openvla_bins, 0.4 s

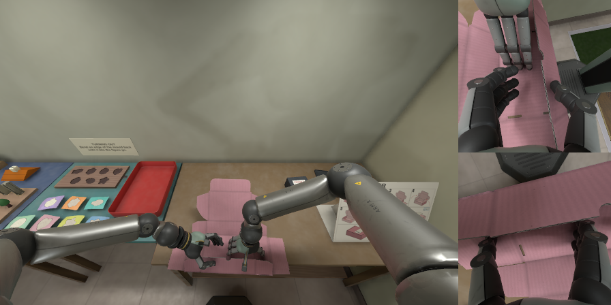R 74 441 684, -1 74 68, -99 -12 12, 126, tips 0 -76 145, 23 74 147, 0 74 146, -23 74 146. L -61 422 644, 68 58 45, -21 74 -64, 53, tips 0 36 145, 23 -35 146, 0 -35 146, -23 -35 146. Base. Head 0 41. Camera 800, 0 -75 -66

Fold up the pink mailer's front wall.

128 128 128 128 128 128 237 128 128 128 128 128 127 128 128 128 128 128 128 126 147 100 131 128 129 97 128 129 127 128 128 128 128 128 128 128 128 128 128 128 128 128 128
